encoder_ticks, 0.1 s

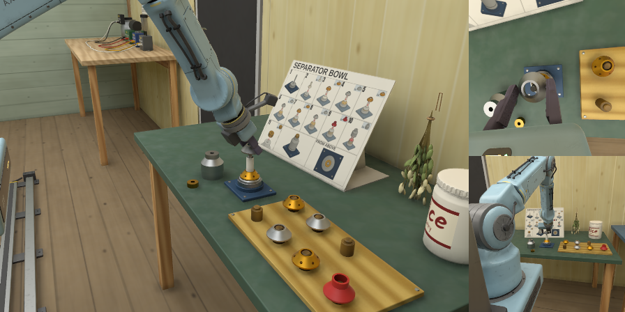R joints 13 55 14 97 33 -7 133, 712 -20 108, 57 7 -82, 13 -99 1, 46. Torso joints 482. Base. Camera 287 -787 449, 40 83 -38, 90 -43 0
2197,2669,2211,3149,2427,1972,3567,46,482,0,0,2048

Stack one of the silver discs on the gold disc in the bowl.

2207,2685,2225,3151,2426,1951,3568,37,482,0,0,2048
